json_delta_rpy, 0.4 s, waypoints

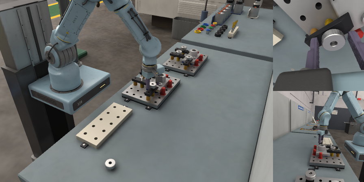R 462 135 91, 0 0 -100, 39 92 0, 48. Base. Camera 871 -672 667, -42 72 -56, 86 51 0

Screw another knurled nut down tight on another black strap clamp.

{"arm": {"position": {"x": 12.4, "y": 2.7, "z": 0.0}, "rotation": {"roll": -0.1, "pitch": 0.0, "yaw": 34.7}}, "base": {"forward": 0.0, "left": -0.6, "turn_left": 0.0}}
